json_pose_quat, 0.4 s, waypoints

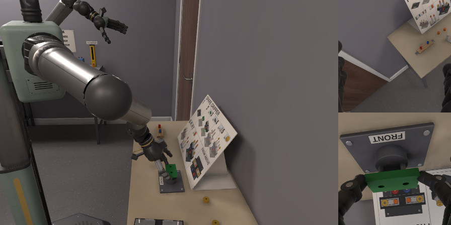R 434 -371 68, 48 -17 -86, 40 92 5, 65, tips 0 -45 145, 23 77 145, 0 37 146, -23 78 145. L 448 308 528, 61 -56 -57, -79 -48 -38, 126, tips 0 76 145, 23 -74 147, 0 -74 147, -23 -74 147. Camera 77 -1025 657, 44 80 -41, 88 -47 3
{"right": {"position": [0.434, -0.371, 0.068], "rotation": [0.261, 0.204, 0.943, -0.032], "gripper": 0.065, "thumb": [0.000, -0.045, 0.145], "index": [0.023, 0.077, 0.145], "middle": [0.000, 0.037, 0.146], "ring": [-0.023, 0.078, 0.145]}, "left": {"position": [0.448, 0.308, 0.528], "rotation": [0.061, 0.727, -0.505, 0.462], "gripper": 0.126, "thumb": [0.000, 0.076, 0.145], "index": [0.023, -0.074, 0.147], "middle": [0.000, -0.074, 0.147], "ring": [-0.023, -0.074, 0.147]}}

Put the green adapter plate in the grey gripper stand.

{"right": {"position": [0.435, -0.371, 0.049], "gripper": 0.050, "thumb": [0.000, -0.001, 0.132], "middle": [0.000, -0.020, 0.117]}, "left": {"rotation": [0.061, 0.727, -0.504, 0.463]}}
